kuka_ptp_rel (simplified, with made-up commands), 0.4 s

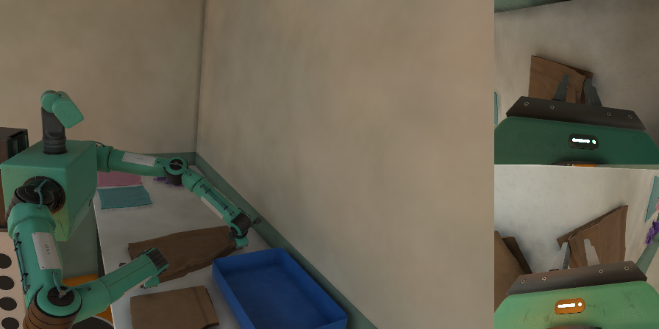R joints 67 61 -90 122 -73 54 -152, 401 -145 36, -23 63 -74, -25 70 67, 30. L joints 89 -5 -126 39 88 -92 64, 759 122 35, 4 62 -78, 34 -75 -57, 31. Torso joints 592. Base. Camera 585 -1276 889, 12 94 -32, 99 -9 11

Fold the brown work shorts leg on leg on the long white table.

R: PTP_REL {A1 0.50, A2 0.58, A3 0.39, A4 0.01, A5 0.46, A6 0.89, A7 -0.17}
L: PTP_REL {A1 0.51, A2 -0.04, A3 0.43, A4 0.75, A5 -0.23, A6 0.50, A7 0.64}
